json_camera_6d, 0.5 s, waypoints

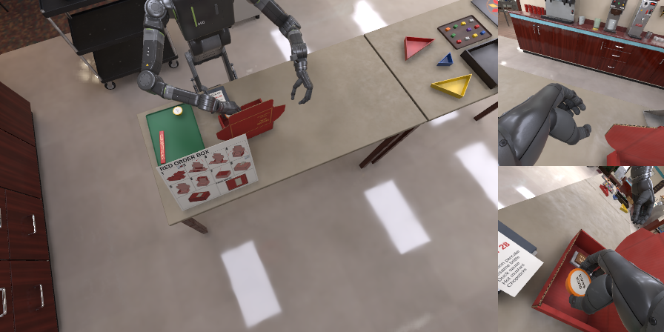R -99 -273 1383, 2 35 94, 92 -38 12, 42, tips 15 17 124, 21 76 126, 4 73 125, -12 69 122, -27 70 109. L 239 -331 1295, -40 79 47, -80 -55 23, 28, tips 15 -25 124, 21 -68 125, 4 -68 125, -12 -68 121, -28 -71 109. Base. Camera 1309, -3 -35 -94
{"right": {"position": [-0.099, -0.273, 1.383], "rotation": [-0.402, -0.856, 0.324, 0.915, -0.384, 0.121], "gripper": 0.042, "thumb": [0.015, 0.017, 0.124], "index": [0.021, 0.076, 0.126], "middle": [0.004, 0.073, 0.125], "ring": [-0.012, 0.069, 0.122], "little": [-0.027, 0.070, 0.109]}, "left": {"position": [0.239, -0.331, 1.295], "rotation": [-0.442, 0.290, -0.849, -0.804, -0.547, 0.233], "gripper": 0.028, "thumb": [0.015, -0.025, 0.124], "index": [0.021, -0.068, 0.125], "middle": [0.004, -0.068, 0.125], "ring": [-0.012, -0.068, 0.121], "little": [-0.028, -0.071, 0.109]}, "base": [0.000, 0.000, 0.000]}

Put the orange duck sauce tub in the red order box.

{"right": {"position": [-0.083, -0.246, 1.464], "rotation": [-0.419, -0.847, 0.328, 0.908, -0.402, 0.121], "gripper": 0.027, "thumb": [0.015, 0.028, 0.123], "index": [0.021, 0.068, 0.125], "middle": [0.004, 0.070, 0.124], "ring": [-0.012, 0.069, 0.122], "little": [-0.027, 0.070, 0.109]}, "left": {"position": [0.239, -0.331, 1.294], "rotation": [-0.442, 0.289, -0.849, -0.804, -0.547, 0.232], "gripper": 0.028, "thumb": [0.015, -0.025, 0.124], "index": [0.021, -0.068, 0.125], "middle": [0.004, -0.068, 0.125], "ring": [-0.012, -0.068, 0.121], "little": [-0.028, -0.070, 0.109]}, "base": [0.000, 0.000, 0.000]}
